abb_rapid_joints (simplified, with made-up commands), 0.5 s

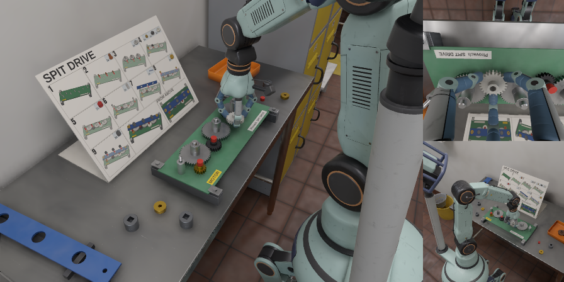R joints 23 -3 123 5 51 -87, 311 -131 931, -1 0 -100, 48 88 -1, 40, tips 0 -28 146, 23 14 146, -25 14 146. Torso joints 164. Base. Camera 9 547 1499, 36 -65 -67, -87 -50 1
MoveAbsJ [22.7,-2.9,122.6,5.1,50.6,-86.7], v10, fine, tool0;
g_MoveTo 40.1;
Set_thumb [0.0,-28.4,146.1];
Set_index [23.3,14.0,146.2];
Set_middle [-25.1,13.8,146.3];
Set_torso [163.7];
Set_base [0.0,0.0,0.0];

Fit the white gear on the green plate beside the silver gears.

MoveAbsJ [22.4,-0.9,124.3,5.3,46.8,-86.8], v50, fine, tool0;
g_MoveTo 25.5;
Set_thumb [0.0,-20.4,143.1];
Set_index [13.3,8.0,142.2];
Set_middle [-14.1,7.8,142.3];
Set_base [-0.1,0.0,0.0];
